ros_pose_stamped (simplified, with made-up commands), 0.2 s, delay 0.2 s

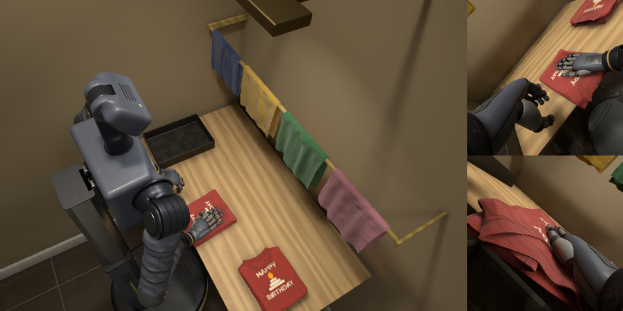R 279 -58 753, 46 11 -88, 86 21 47, 29, tips 52 104 74, 27 144 97, 4 153 102, -18 145 97, -40 123 85. L 212 105 914, 1 -1 -100, -91 42 -1, 31, tips 14 -24 124, 21 -70 125, 4 -70 125, -13 -71 122, -27 -72 109. Base. Camera -44 -658 2248, 36 47 -81, 83 -56 4
right_pose: {position: {x: 0.2791, y: -0.0575, z: 0.7529}, orientation: {x: 0.599, y: 0.763, z: 0.191, w: 0.150}}
right_gripper: {position: 0.0293}
right_thumb: {thumb_x: 0.0523, thumb_y: 0.1042, thumb_z: 0.0741}
right_index: {index_x: 0.0269, index_y: 0.1435, index_z: 0.0968}
right_middle: {middle_x: 0.0045, middle_y: 0.1534, middle_z: 0.1022}
right_ring: {ring_x: -0.0176, ring_y: 0.1447, ring_z: 0.0975}
right_little: {little_x: -0.0399, little_y: 0.1226, little_z: 0.0851}
left_pose: {position: {x: 0.2122, y: 0.1045, z: 0.9136}, orientation: {x: -0.539, y: 0.842, z: -0.004, w: 0.001}}
left_gripper: {position: 0.0309}
left_thumb: {thumb_x: 0.0145, thumb_y: -0.0240, thumb_z: 0.1243}
left_index: {index_x: 0.0212, index_y: -0.0700, index_z: 0.1251}
left_middle: {middle_x: 0.0038, middle_y: -0.0698, middle_z: 0.1254}
left_ring: {ring_x: -0.0128, ring_y: -0.0705, ring_z: 0.1221}
left_little: {little_x: -0.0273, little_y: -0.0720, little_z: 0.1093}
base: {forward: 0.0000, left: 0.0000, turn_left: 0.000}

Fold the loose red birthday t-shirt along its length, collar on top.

right_pose: {position: {x: 0.2660, y: -0.0641, z: 0.7518}, orientation: {x: 0.626, y: 0.741, z: 0.186, w: 0.156}}
right_gripper: {position: 0.0286}
right_thumb: {thumb_x: 0.0509, thumb_y: 0.1050, thumb_z: 0.0742}
right_index: {index_x: 0.0267, index_y: 0.1426, index_z: 0.0969}
right_middle: {middle_x: 0.0052, middle_y: 0.1532, middle_z: 0.1025}
right_ring: {ring_x: -0.0176, ring_y: 0.1441, ring_z: 0.0981}
right_little: {little_x: -0.0400, little_y: 0.1230, little_z: 0.0849}
left_pose: {position: {x: 0.2119, y: 0.1046, z: 0.9136}, orientation: {x: -0.539, y: 0.842, z: -0.004, w: 0.001}}
left_gripper: {position: 0.0308}
left_thumb: {thumb_x: 0.0146, thumb_y: -0.0237, thumb_z: 0.1243}
left_index: {index_x: 0.0211, index_y: -0.0692, index_z: 0.1251}
left_middle: {middle_x: 0.0039, middle_y: -0.0691, middle_z: 0.1253}
left_ring: {ring_x: -0.0128, ring_y: -0.0698, ring_z: 0.1220}
left_little: {little_x: -0.0273, little_y: -0.0715, little_z: 0.1093}
